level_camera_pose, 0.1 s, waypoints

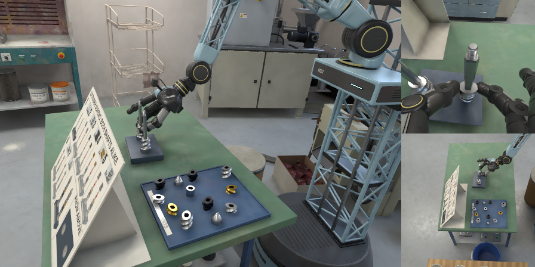R -182 448 912, -69 66 -31, -41 0 91, 25, tips 0 -25 175, 30 94 177, 0 23 178, -30 95 176. Camera 532, 3 46 89, 100 -6 0
R454612478431566469459500591025t500500500i500500500m500500500r500500500

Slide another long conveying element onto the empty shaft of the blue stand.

R455614478431566469459500591009t500512496m500483494r500500499
